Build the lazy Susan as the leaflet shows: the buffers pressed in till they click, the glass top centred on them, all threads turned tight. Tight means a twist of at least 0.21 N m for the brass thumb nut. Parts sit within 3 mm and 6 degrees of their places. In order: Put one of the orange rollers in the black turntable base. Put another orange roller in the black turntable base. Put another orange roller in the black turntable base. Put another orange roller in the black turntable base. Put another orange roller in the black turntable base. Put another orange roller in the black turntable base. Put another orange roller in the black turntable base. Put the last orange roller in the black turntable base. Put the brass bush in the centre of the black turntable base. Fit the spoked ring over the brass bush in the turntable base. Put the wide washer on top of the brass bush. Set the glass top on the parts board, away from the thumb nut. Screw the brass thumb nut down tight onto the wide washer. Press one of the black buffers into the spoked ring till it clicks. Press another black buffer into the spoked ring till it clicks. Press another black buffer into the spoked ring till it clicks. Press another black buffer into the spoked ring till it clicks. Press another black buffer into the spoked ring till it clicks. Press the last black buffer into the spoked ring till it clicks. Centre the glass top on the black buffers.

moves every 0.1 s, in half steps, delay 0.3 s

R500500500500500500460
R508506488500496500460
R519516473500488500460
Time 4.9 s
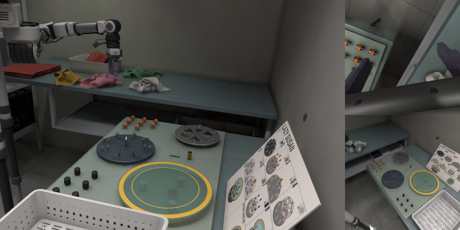C522 R429591612500600499460500592110e342546630

R534530451500480500460
R548540434500472500460
R557546422500466500461
R559548418500464500500
R557548418500464498500
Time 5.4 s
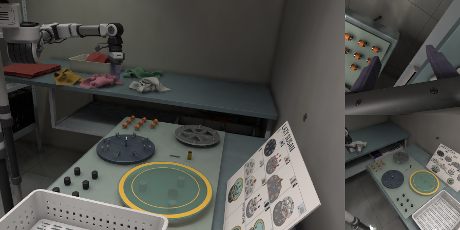C522 R435597602499600499448500585070e351546630

R557548418500464498500
R559548418498464500500
R559548418498464500500
R559548418500464498500
R559548418500466498500e591532467
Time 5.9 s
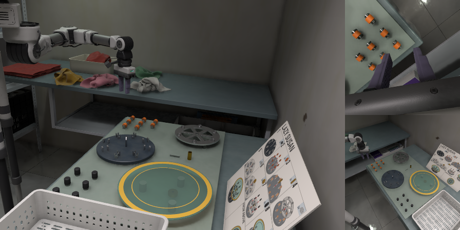C522 R451610580499600500422500563037e375550628

R553556426500464498500
R544568440500464500500
R530564459500470500500
R515550481498478498500
R504532494498486498500
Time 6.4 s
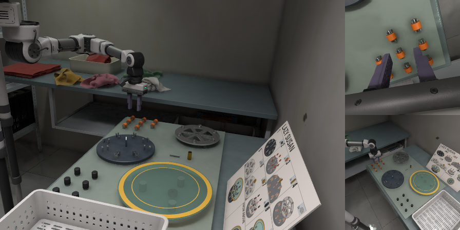C522 R465625560499600500406499534037e398558619

R500518500
R500508500500498500500
R500502500
hold
hold
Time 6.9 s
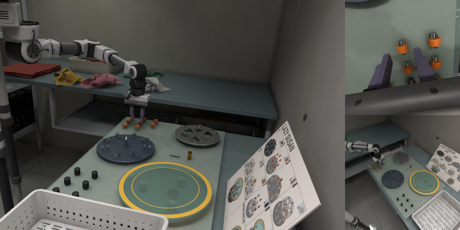C522 R467633557499600499403500523037e401562617

R500522502
R502544502
R500546502
R500532500
R500520502
R500512500
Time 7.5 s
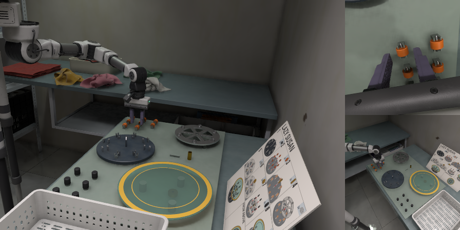C522 R467639558499600499403499523037e401566616

hold
hold
R500500500500500500463
hold
hold
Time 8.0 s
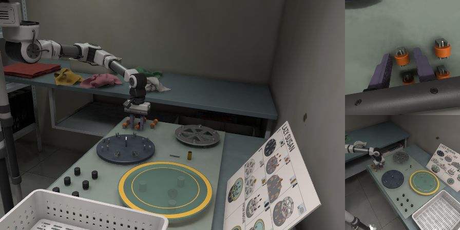C522 R467643558499600499403500523037e401567616

hold
hold
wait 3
R500474500
R500444498
R499422484
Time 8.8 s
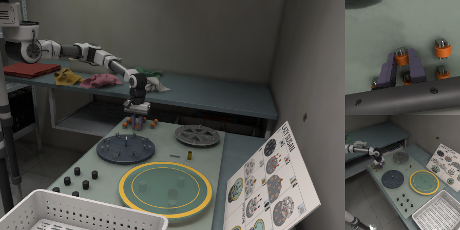C522 R467643558499600499403500523021e401567616

R495416464
R490438434e533474481
R487470407e549494466
R486492393e560504454
R486496391e562504448
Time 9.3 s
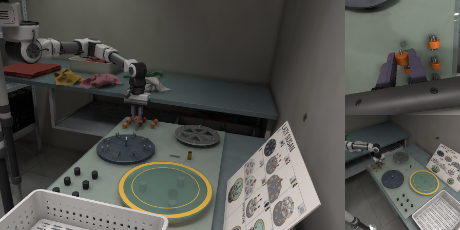C522 R467628554500600499403500523021e402559616

R484502391
R486500389
R486500389
R484500391
R484500391
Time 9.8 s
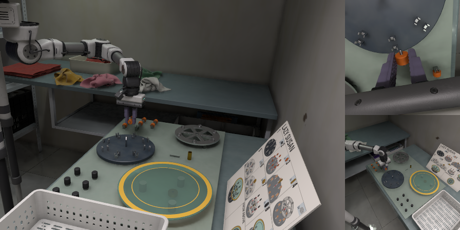C522 R463624524499600500403499523021e421559600

R486502391
R486512397
R489522410e535520425
R492530444e520524451
R497532476
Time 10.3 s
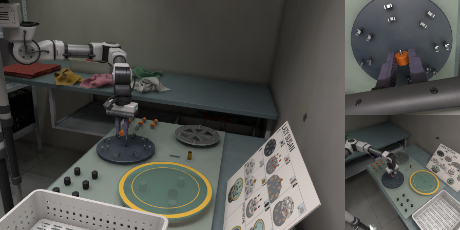C522 R459624498499600500403499523021e433560583

R500524494
R500514498
hold
hold
hold
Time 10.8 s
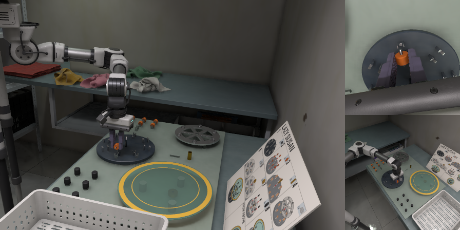C522 R457632485499600500403499523021e438564572

R502512502
R502524502
R502528500
R500522500
R500514500
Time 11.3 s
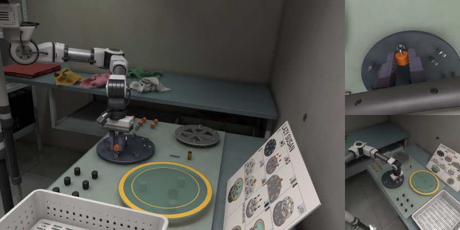C522 R457634485499600500403499523021e437566572

R500508500
R500506500
R500504500
hold
R500502500
